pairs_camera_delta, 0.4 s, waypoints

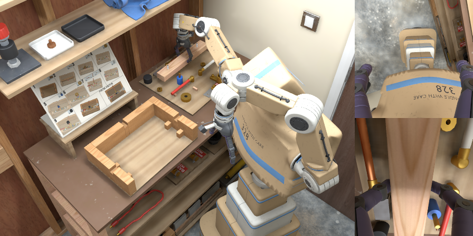R 37 -335 2135, 5 67 74, 74 47 -48, 51, tips 0 -38 145, 0 29 146. L 156 96 1329, 5 68 74, -42 -65 63, 126, tips 0 75 146, 0 -74 147. Base. Camera 1446, -4 -67 -74

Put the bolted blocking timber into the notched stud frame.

R: position x=-3 y=-39 z=-42 rotation rx=-0.2 ry=+0.0 rz=+0.0 grip=-15 thumb thumb_x=+0 thumb_y=+35 thumb_z=-12 index index_x=+0 index_y=-49 index_z=-26 | L: position x=+0 y=+0 z=+0 rotation rx=+0.0 ry=+0.0 rz=+0.0 | base forward=+0 left=+0 turn_left=+0.0
